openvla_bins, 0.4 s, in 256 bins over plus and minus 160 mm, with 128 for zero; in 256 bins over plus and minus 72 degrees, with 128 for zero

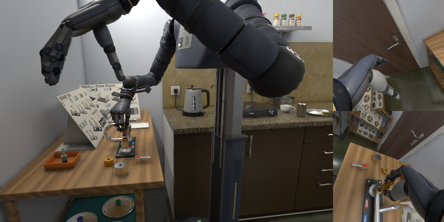R -193 79 903, 1 98 22, -33 21 -92, 17, tips 15 31 124, 24 64 125, 6 62 125, -10 43 56, -22 41 51. L -145 -65 371, 1 98 22, 93 -9 34, 96, tips 15 12 123, 21 -106 124, 4 -106 125, -13 -107 122, -28 -104 102. Base. Camera 392, -1 -98 -22

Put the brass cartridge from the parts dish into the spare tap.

128 129 128 128 128 128 7 128 128 128 128 128 128 128 128 128 128 128 128 128 128 128 128 128 128 128 128 128 255 128 128 128 128 128 128 128 128 128 128 128 128 128 128 128 128 128 128
